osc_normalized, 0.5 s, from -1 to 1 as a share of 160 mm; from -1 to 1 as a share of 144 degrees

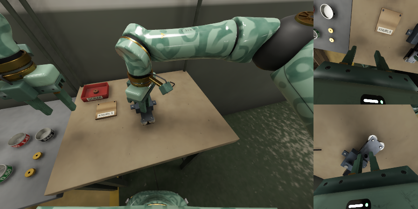R 436 45 82, 0 -1 -100, -93 37 -1, 20. L 375 287 148, -1 0 -100, 25 -97 0, 54. Base. Camera 186 0 390, 65 0 -76, 0 -100 0

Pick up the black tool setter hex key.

[0.091, -0.056, 0.162, 0.000, 0.000, 0.047, 0.60, 0.000, 0.000, 0.000, 0.000, 0.000, 0.000, 0.01, 0.000, 0.000, 0.000]
